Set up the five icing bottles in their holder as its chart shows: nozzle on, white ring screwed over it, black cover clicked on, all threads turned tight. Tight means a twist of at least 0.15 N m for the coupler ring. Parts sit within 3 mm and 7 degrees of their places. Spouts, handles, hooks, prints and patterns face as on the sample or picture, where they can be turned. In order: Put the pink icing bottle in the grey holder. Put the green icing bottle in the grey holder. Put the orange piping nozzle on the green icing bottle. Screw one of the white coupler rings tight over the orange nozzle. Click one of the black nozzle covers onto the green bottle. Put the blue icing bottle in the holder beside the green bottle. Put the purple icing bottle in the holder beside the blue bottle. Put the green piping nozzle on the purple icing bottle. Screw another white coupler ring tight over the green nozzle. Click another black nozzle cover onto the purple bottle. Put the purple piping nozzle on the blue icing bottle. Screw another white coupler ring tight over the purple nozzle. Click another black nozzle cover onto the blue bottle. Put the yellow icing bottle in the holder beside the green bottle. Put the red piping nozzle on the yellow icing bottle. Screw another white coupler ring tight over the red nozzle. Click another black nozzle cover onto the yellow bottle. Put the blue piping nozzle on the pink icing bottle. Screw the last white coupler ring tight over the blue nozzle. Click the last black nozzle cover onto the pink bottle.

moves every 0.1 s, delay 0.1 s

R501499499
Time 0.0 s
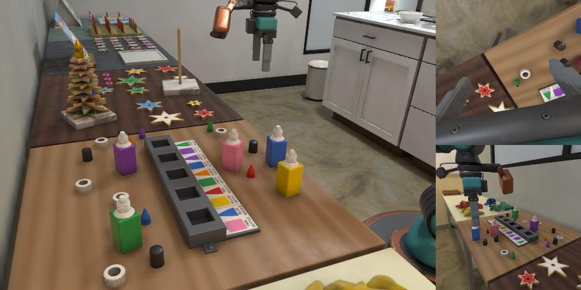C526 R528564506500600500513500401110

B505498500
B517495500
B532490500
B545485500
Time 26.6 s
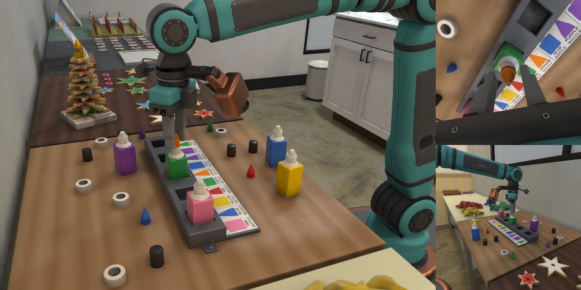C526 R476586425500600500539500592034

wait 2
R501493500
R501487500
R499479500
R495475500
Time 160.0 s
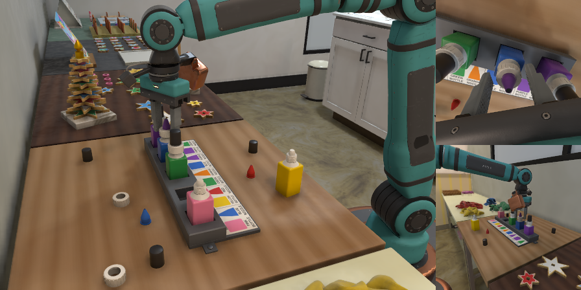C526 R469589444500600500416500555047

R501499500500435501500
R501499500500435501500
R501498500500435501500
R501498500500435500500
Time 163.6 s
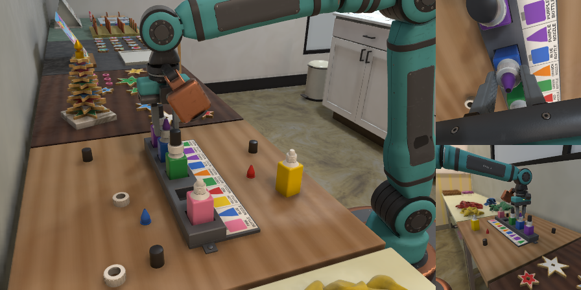C526 R469589444501600501597499524032

R501499500500565501500
R501499500500565500500
R501499500500564500500
R501499500500564501500
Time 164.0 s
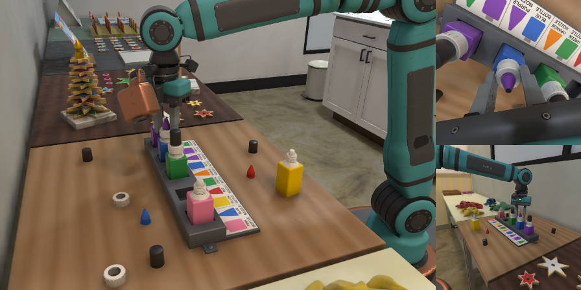C526 R469589444501600501583500444032

R501499500500565501500
R501499500500565501500
R501499500500565500500
R501499500500565500500
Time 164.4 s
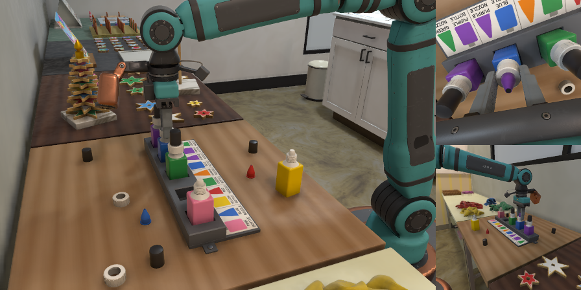C526 R469589444500600500515500401032

R501499500500565500500
R501499500500565500500
R501499499500565500500
R501499499500565500500
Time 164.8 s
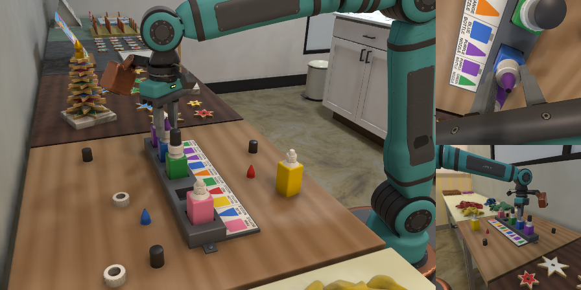C526 R469589445500600500437500422032

R501499499500564500500
R501499500500564500500
R501499500500565500500
R501499500500565500500
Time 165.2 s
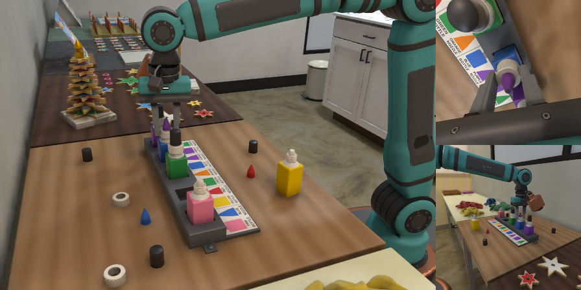C526 R469589444500600500400500494032

R501499500500565500500
R501499500500561500500
R501499500500554500500
R501499500500536500500
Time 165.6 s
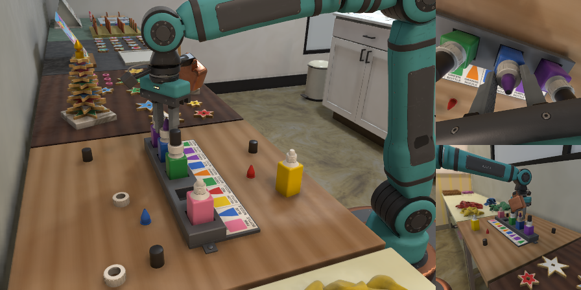C526 R469589444499600500426499567033

R501499500500518500500
hold
hold
hold
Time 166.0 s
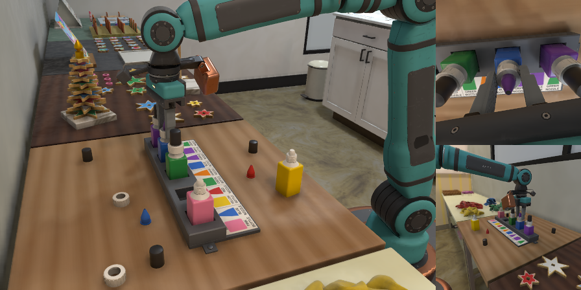C526 R469589444500600501451499587032

R501499500499501500515
hold
hold
hold
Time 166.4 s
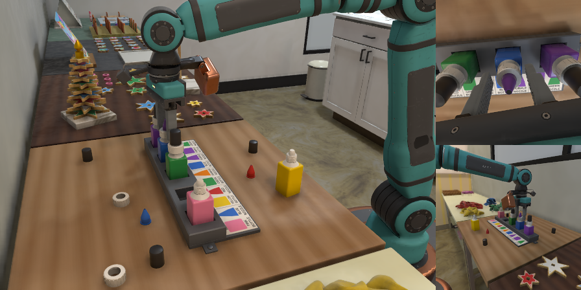C526 R469589444500600500451500587047

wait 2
R501493501500498500500
R501486501500495500500
R499474501500491500500
R494467501500489500500
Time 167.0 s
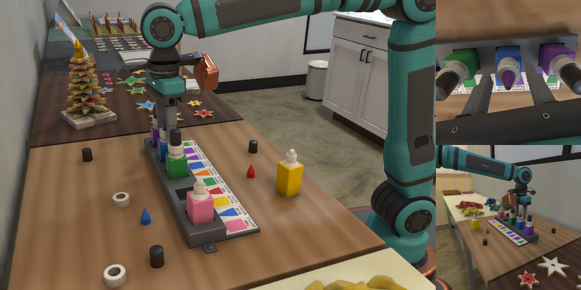C526 R469587444500600500448500585047

R483466503500486500500
R471474506500483500493
R456488509500480500500
R446501511500478500500
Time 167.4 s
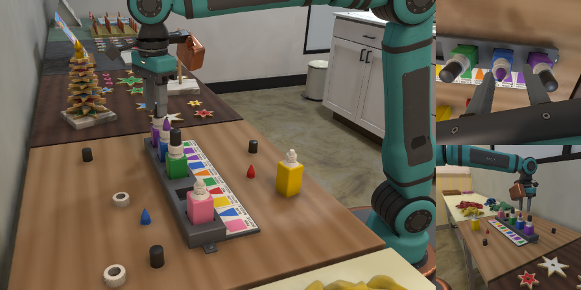C526 R459575446500600500430500572040

R440514512500478500500
R440522512500478501500
R443528512500478501500
R446532511500478501500
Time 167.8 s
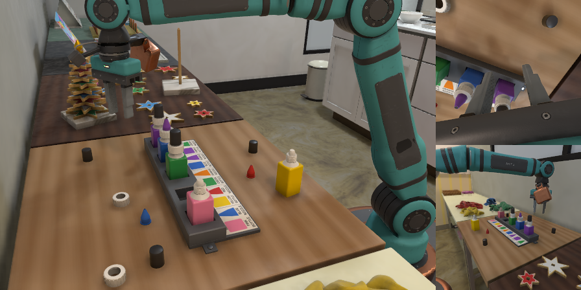C526 R440581450501600500415501552040

R451535510500479501500
R457535509500481501500
R468532507500483501500
R478528504500486501500
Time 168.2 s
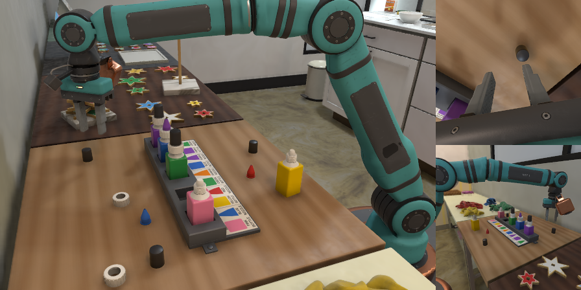C526 R422594453500600499404501528040

R488521502500489501500
R495513501501492501500
R499506500
hold
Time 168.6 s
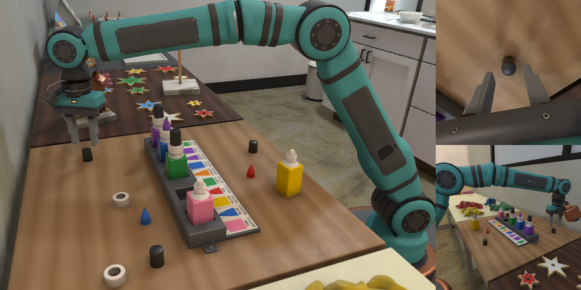C526 R417602454500600500401500514040

R501499500500500500500
hold
hold
R501504500
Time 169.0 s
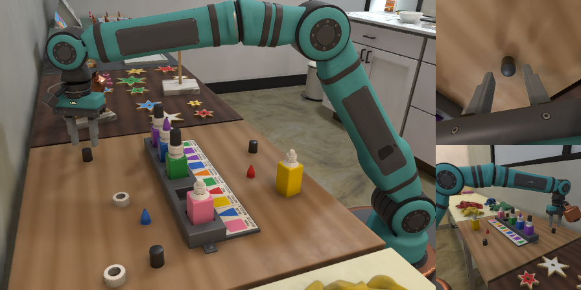C526 R417602454500600500401500514040

R501509500
R501515500
R500518500
R500516500
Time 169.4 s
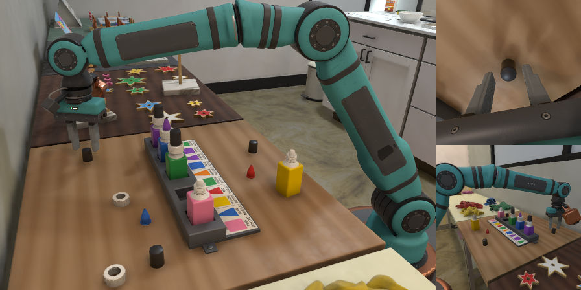C526 R417606454500600500401500514040

R501511500
hold
R501500500
hold
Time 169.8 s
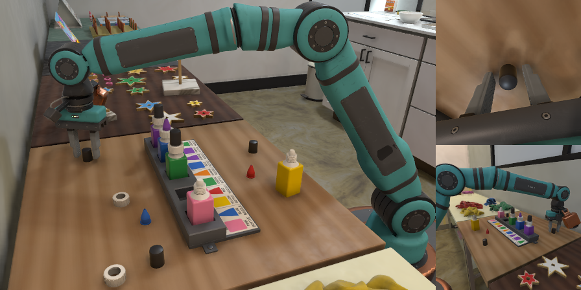C526 R417610454500600500401500514040

R501499500500500500472
hold
hold
hold
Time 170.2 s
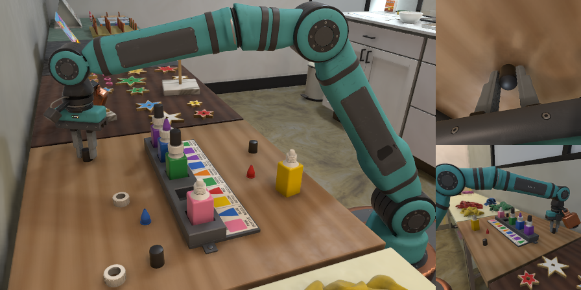C526 R417610454500600500401500514023

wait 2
R501494500500497500500
R502488500500494500500
R507478499500490500500
R515470497500486500500
R527463494500482500500
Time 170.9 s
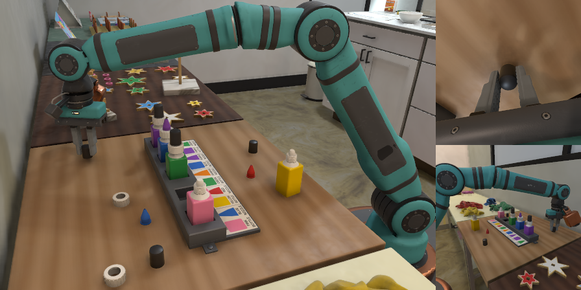C526 R417607454500600500400500507023

R537460493500479500500
R544459491500478500500
R547461491500477500500
R549464490500477500500
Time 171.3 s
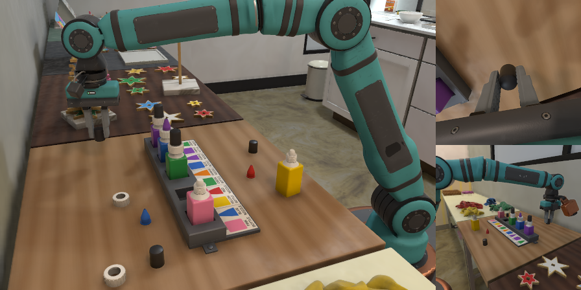C526 R429593452500600500402500482023

R551466490499477500500
R552467490499477500500
R552469490500477500500
R549475491500477500500
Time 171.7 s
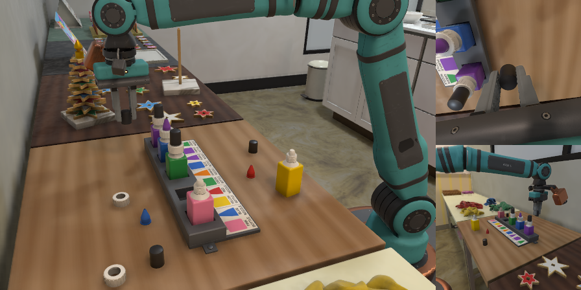C526 R450579448500600500413499451023

R545481491500478499500
R537490493500480499500
R530498494500483500500
R519504497500487500500
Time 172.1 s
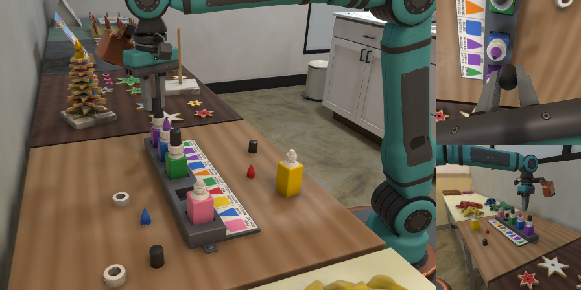C526 R464574445500600500428500431023

R510506499500490500500
R503505500
R501502500
hold
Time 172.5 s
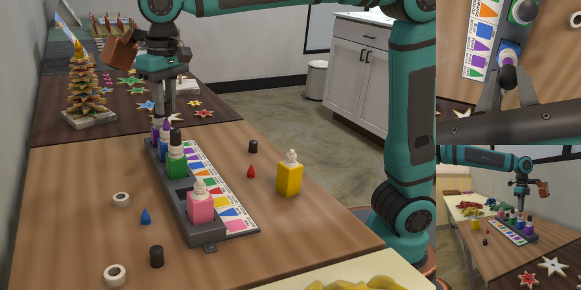C526 R469576444500600500438500421023

hold
hold
R501504500
R501509500
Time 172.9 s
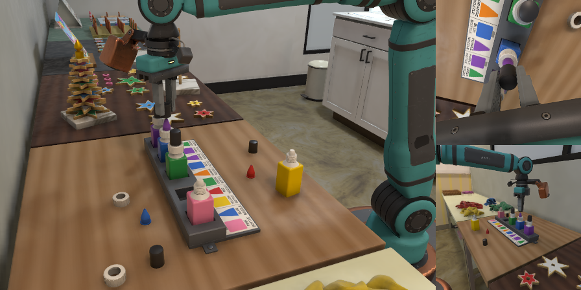C526 R469576444500600500438500421023

R501515500
R501518501
R501519501
R501517501
